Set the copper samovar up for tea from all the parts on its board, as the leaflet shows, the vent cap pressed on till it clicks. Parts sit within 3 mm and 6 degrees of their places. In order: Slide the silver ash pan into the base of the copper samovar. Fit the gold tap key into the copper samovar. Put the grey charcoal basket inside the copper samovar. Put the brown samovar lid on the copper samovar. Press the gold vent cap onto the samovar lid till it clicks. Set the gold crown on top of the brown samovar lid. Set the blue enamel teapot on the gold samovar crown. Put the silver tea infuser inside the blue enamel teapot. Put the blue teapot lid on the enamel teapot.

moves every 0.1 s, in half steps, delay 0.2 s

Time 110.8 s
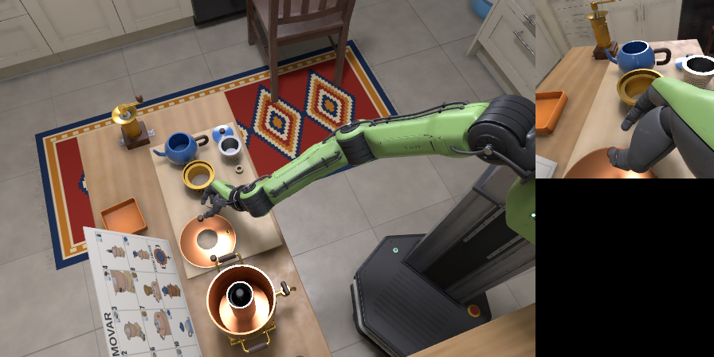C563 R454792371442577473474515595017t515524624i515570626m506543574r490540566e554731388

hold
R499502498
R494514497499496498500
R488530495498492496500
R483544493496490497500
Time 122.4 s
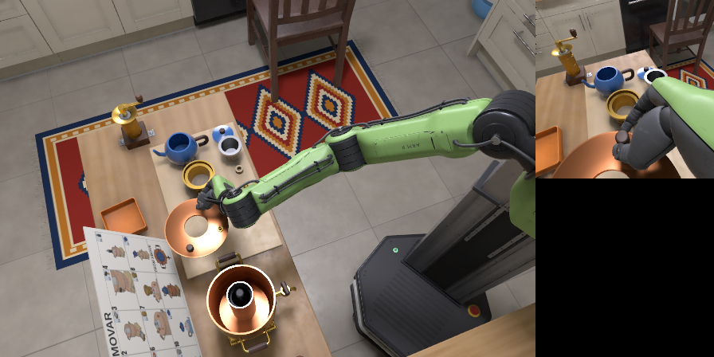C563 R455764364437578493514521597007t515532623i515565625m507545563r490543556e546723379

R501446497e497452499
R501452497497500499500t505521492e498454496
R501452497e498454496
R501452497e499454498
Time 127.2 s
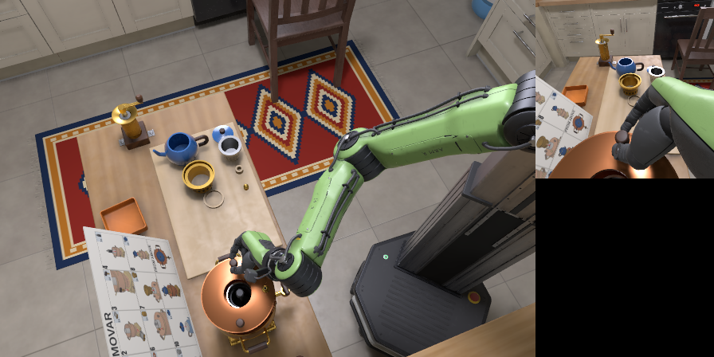C563 R480742317446582481485512598007t516532623i515565625m507545563r490543556e548702363

R497506495500482500500
R497506495500486500500
R500506498498492500500
R502508500498496500500
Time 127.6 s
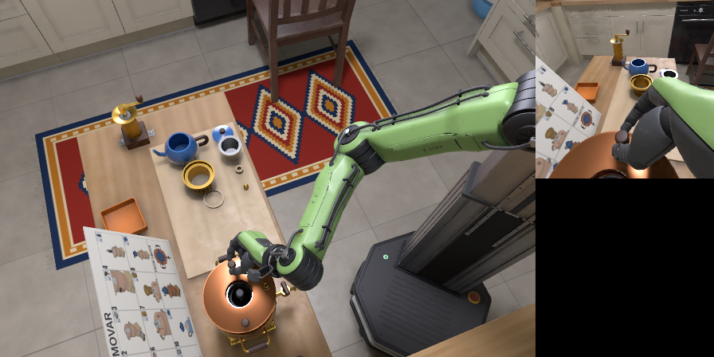C563 R479743317448582476473510596007t516532623i515565625m507545563r490543556e548701366

R502508500
R502508500496500499500
R506510499492504502500
R510512500488508503500
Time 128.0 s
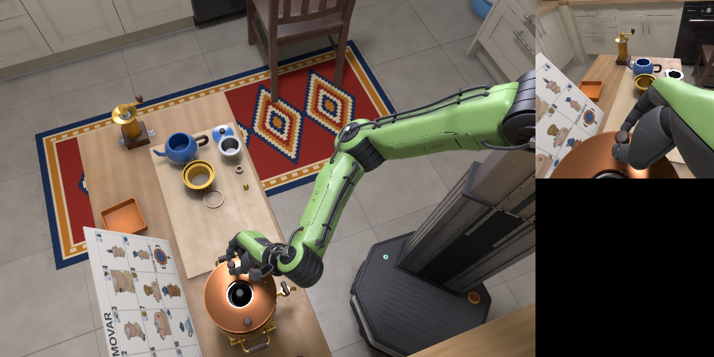C563 R478745317448582475470510595007t516532623i515565625m507545563r490543556e549701368

R510514500486510503500
R508512500488508503500
R506506499492504502500
R503502497
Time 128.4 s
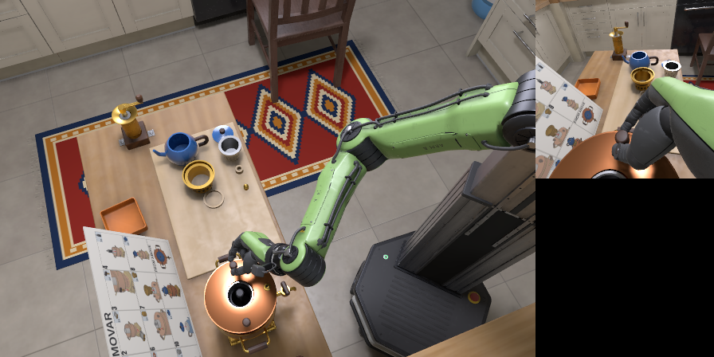C563 R480748318444578472475516596007t516532623i515565625m507545563r490543556e550702369

hold
hold
R503506497496502499500
R504512499494504499500
R498520498496496499500
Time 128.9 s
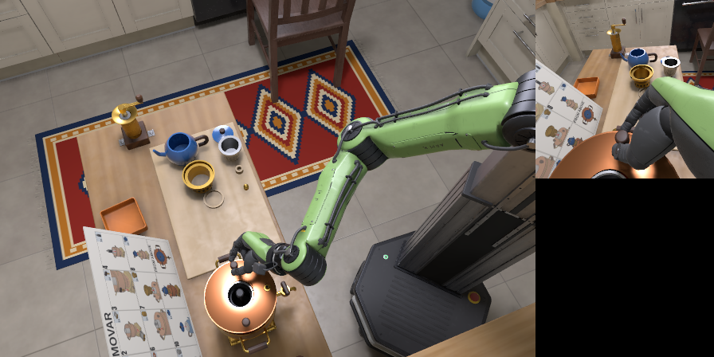C563 R480748318443577472476518595007t516532623i515565625m507545563r490543556e550702369

R494526499498488498500
R491528498500482498500
R491522496500482500500
R493516495498486500500
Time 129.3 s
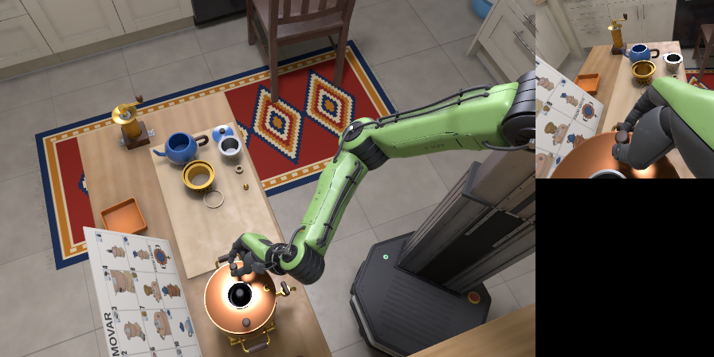C563 R479752318444577469474519594007t516532623i515565625m507545563r490543556e551703370

R497512497498490500500
R500508498
R502502498
hold
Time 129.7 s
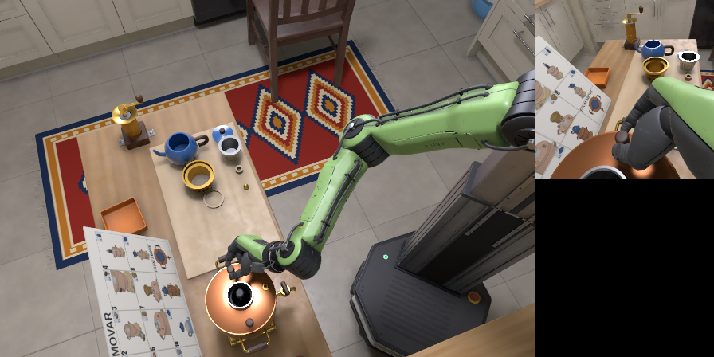C563 R477756317448577463464519591007t516532623i515565625m507545563r490543556e552702372

hold
R502504498500500498500t501511497i502487496
Rt500499500i500501500
Rt500499500i500502500
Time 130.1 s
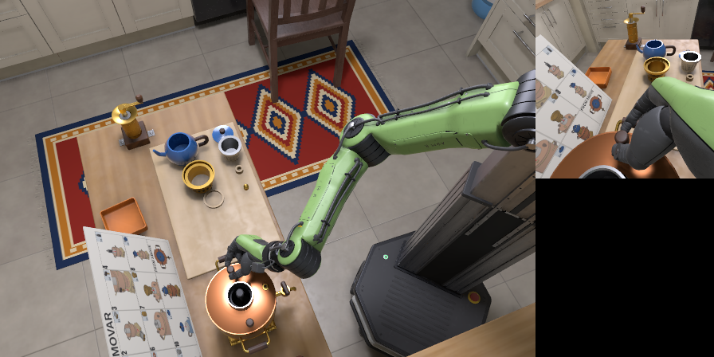C563 R477756317448577463463519591008t516532623i515565625m507545563r490543556e552702372

Rt501498500i500503500
Rt500499500
Ri500499500
R502496500500500500500t499499500i500499500
R507488503500502502500
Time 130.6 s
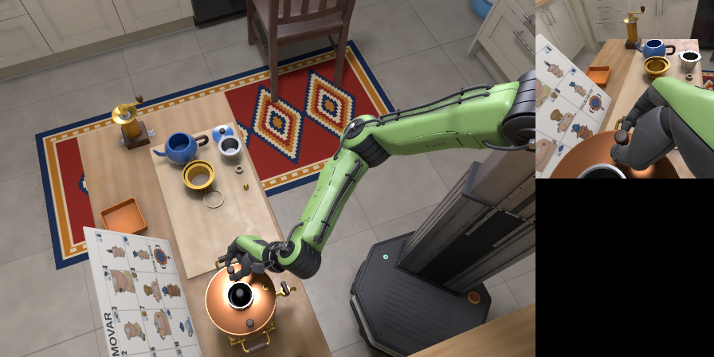C563 R477756317448577463464519591011t517530623i515567625m507545563r490543556e552703371

R510476506503504503500t499499500i500499500
R514468507503504503500t500498500m500499502r500499502
R514466507503504503500t499497500i500501500m500499506r500499505
R512472508503504503500t499497501m500498507r500499505
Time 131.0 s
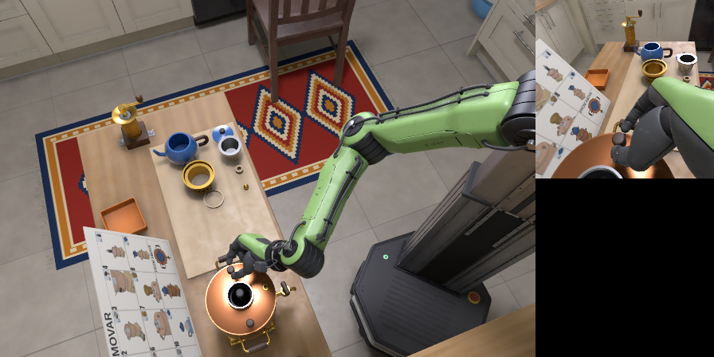C563 R479753318447577464465518592011t516529624i515566625m507545563r490543556e552702373

R507480505501504504500m500500507r500499505
R502490502r500499505
Rm499501503r500499504
Rm499500502r500499503
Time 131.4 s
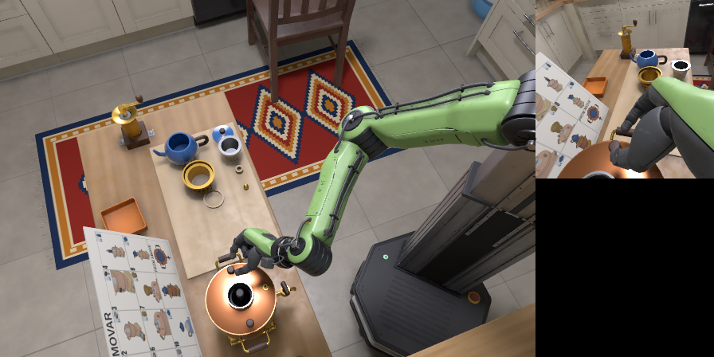C563 R481748319444576467467516593014t515526624i515567625m507543571r490541562e551700375

Rm500500502
hold
hold
R500498500
hold
R502498502
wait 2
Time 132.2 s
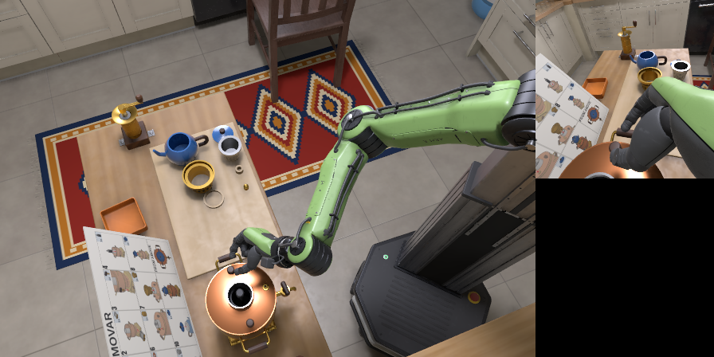C563 R481748319443576467467516593015t515526625i515568625m507543574r490540566e550700375

R500486490500498502500t500497500i500504501
R499470478500492502500
R500448463499486506500t500497500i500503500
R502432452500484508500
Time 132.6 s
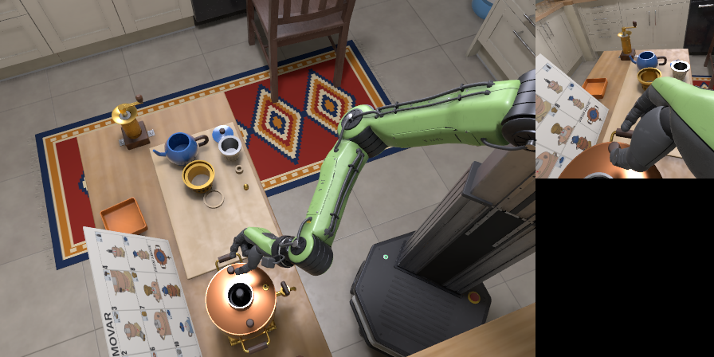C563 R481747319443575467466516593016t515525625i515568625m507543574r490540566e550699375

R507418447500480508500
R510410444500478510500
R514408446501476512500
R517408447501476512500
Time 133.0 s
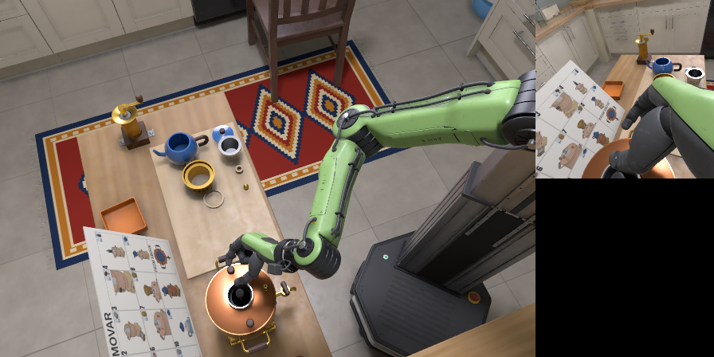C563 R481733310444573460455514588020t515522625i515571625m507544574r490540566e547697374

R522406450501474512500
R526406453503474514500
R530410459503476514500
R529420465503478512500
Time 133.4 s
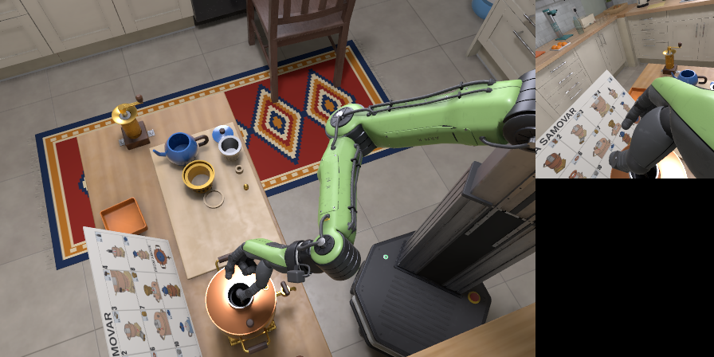C563 R485714298446568451439509579020t515522625i515571625m507544574r490540566e543693372

R523438474503482512500
R517456484502488508500
R508478492499494504500
hold
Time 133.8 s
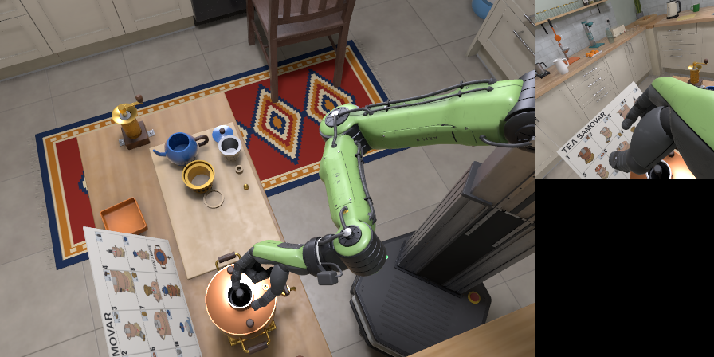C563 R490698291449565445428502569020t515522625i515571625m507544574r490540566e539690369

hold
hold
R502500500 B500500497
B500500489
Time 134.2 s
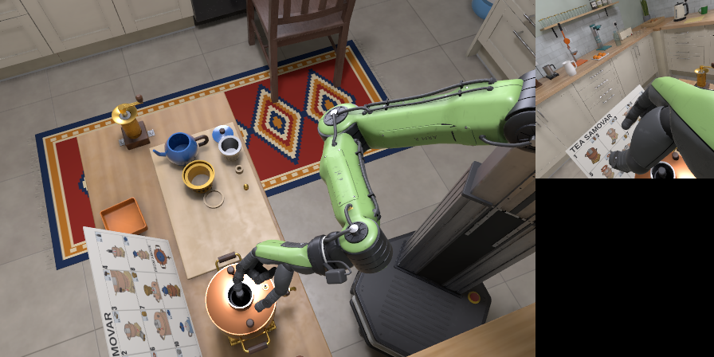C563 R492694290449564442425500566020t515522625i515571625m507544574r490540566e539689369

B500500476
R499500502 B500500463
R499500504 B500500451
B500500440
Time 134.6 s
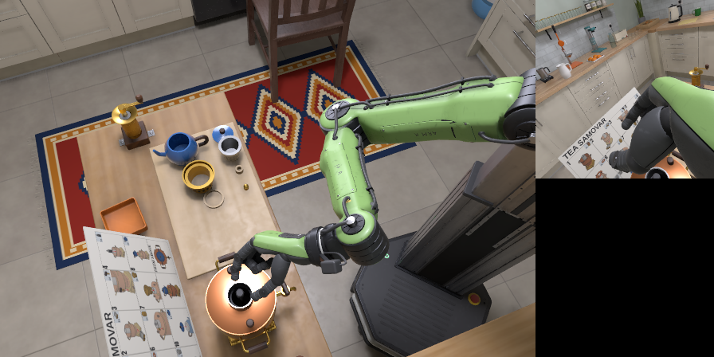C563 R490694296446564445428500570020t515522625i515571625m507544574r490540566e539690373

B500500432
R501498502 B500500427
B500500422
R501500502 B500500420
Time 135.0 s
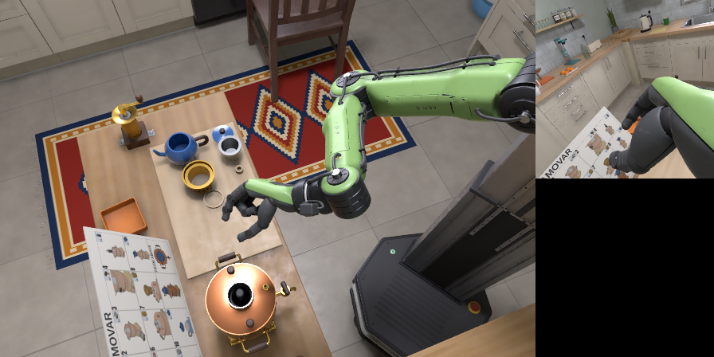C563 R484694326437564455442500581020t515522625i515571625m507544574r490540566e546689391

R501500502500500500500 B500500420
B500500422
B500500426
B500500434
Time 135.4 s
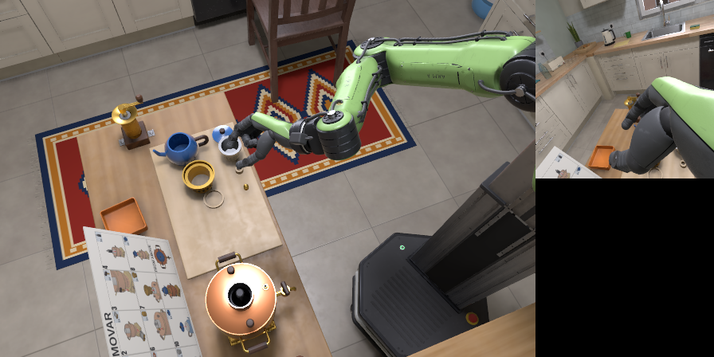C563 R484694365429564471462500593020t515522625i515571625m507544574r490540566e559689413

B500500443
B500500453
R500500497 B500500464
B500500476
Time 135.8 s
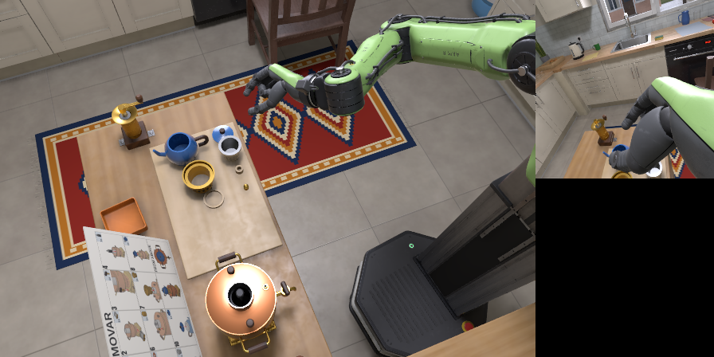C563 R491694395424564484480500598020t515522625i515571625m507544574r490540566e575689430

R500498497
R498498496
hold
hold
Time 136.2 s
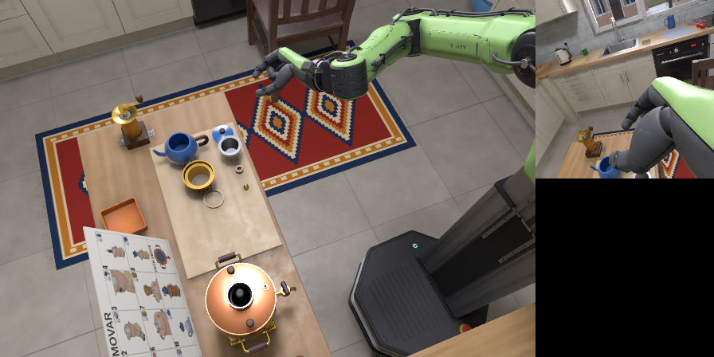C563 R495694404424564489486500599020t515522625i515571625m507544574r490540566e582689435

hold
hold
hold
R500506500
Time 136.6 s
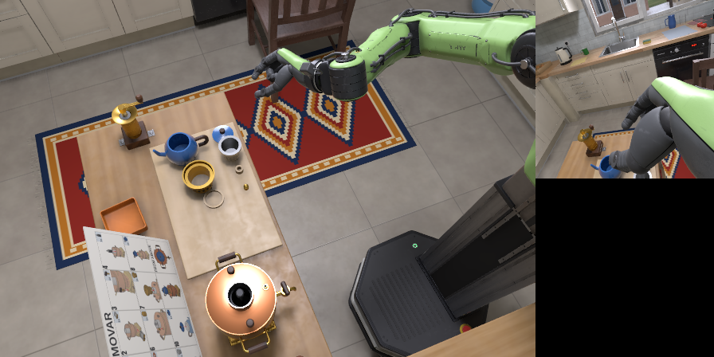C563 R494694404424564489485500599020t515522625i515571625m507544574r490540566e581689435

R500514497e500514500
R501522498e498526499
R501528498e498532499
R498534499e500534500
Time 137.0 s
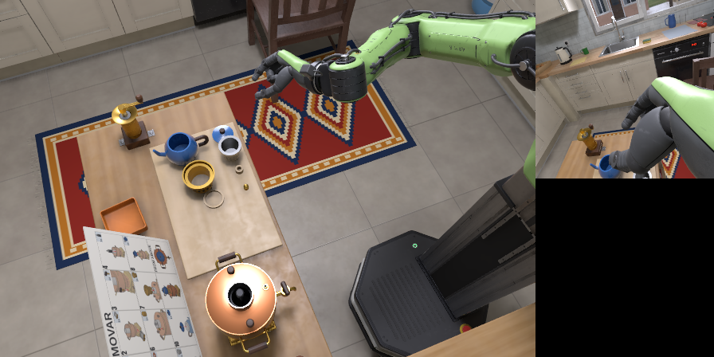C563 R494696403424564489485500599020t515522625i515571625m507544574r490540566e582690435

R498542499e500542500
R500548500e501548498
R501554498e503548500
R501558498e504548501
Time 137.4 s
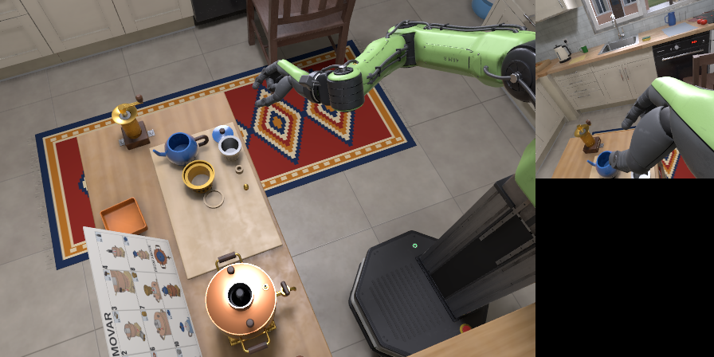C563 R494704404424564489485500599020t515522625i515571625m507544574r490540566e581698435

R498554499e503548500
R498550499e501546498
R500548497e501548498
R500548497e500546500
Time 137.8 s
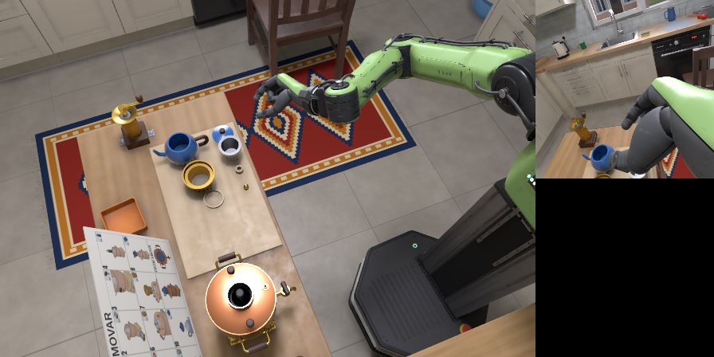C563 R494715404424564488485501599020t515522625i515571625m507544574r490540566e582708435

R500546497e500546500
R501546498e500546500
R501546498e500546500
R500548497e500546500
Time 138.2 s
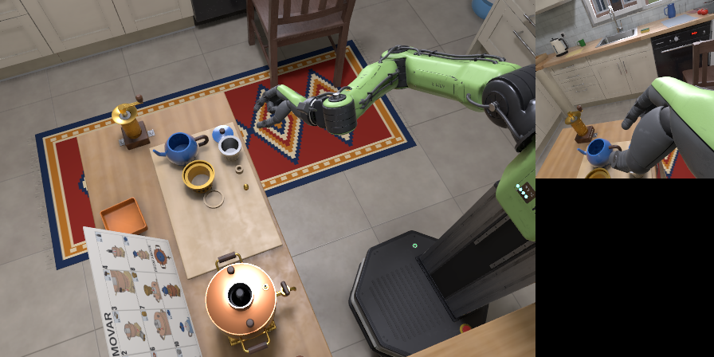C563 R494725404424564488485501599020t515522625i515571625m507544574r490540566e582718435

R500548497e501548498
R500548497e501548498
R498548499e500546500
R498548499e500546500
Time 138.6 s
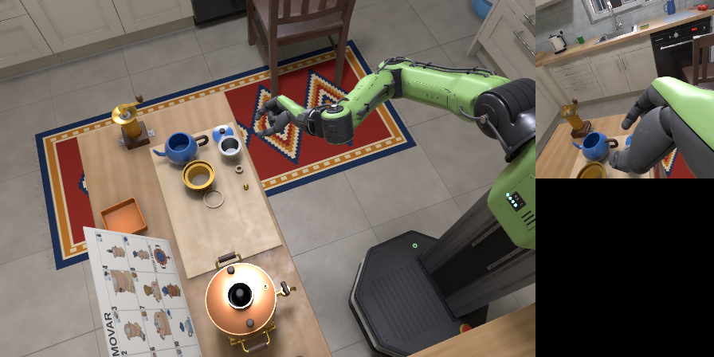C563 R494734404424564488485501599020t515522625i515571625m507544574r490540566e582728435

R501548498e500546500
R501544498e500546500
R501548498e500546500
R500548497e501546498
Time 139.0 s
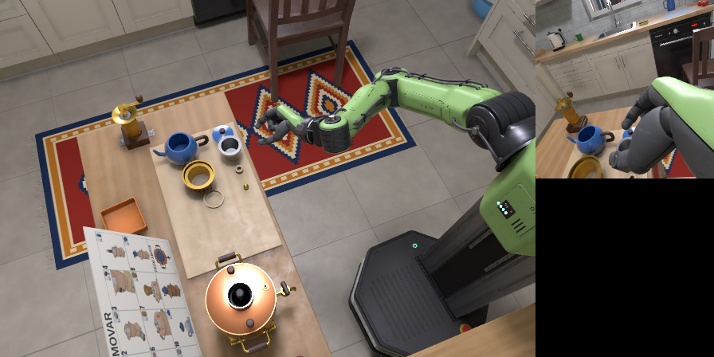C563 R494746404424564488485501599020t515522625i515571625m507544574r490540566e582738435

R500548497e501548498
R498546499e498546499
R498546499e500546500
R501548498e500546500
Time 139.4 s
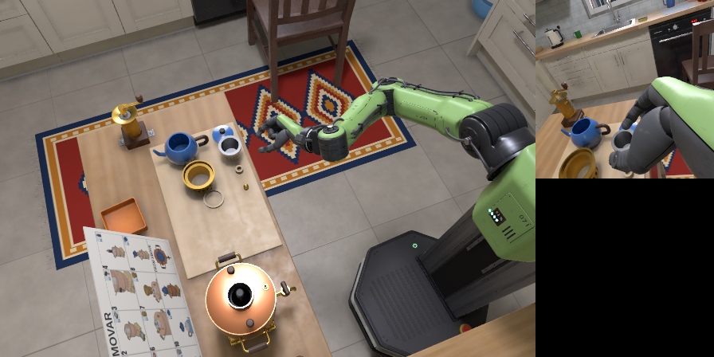C563 R494754404424564488485501599020t515522625i515571625m507544574r490540566e582748435

R501548498e500546500
R501548498e500546500
R498546499e500546500
R498546499e500546500
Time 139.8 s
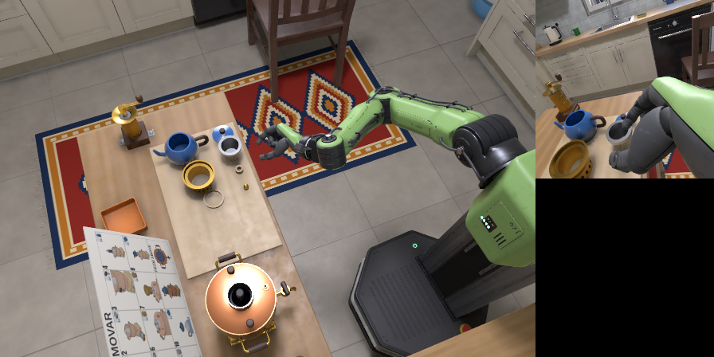C563 R495765404424564488485501599020t515522625i515571625m507544574r490540566e582758435

R500546497e500546500
R501544498e498546499
R501538498e497546498
R498530499e497538498
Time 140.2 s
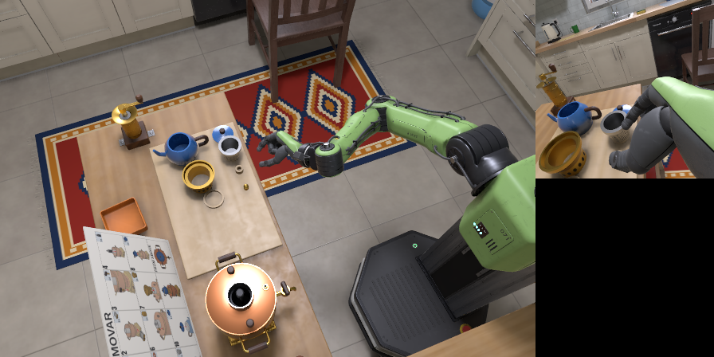C563 R494774404424564488485501599020t515522625i515571625m507544574r490540566e582768435

R498522499e498526499
R500516500e502512501
hold
hold
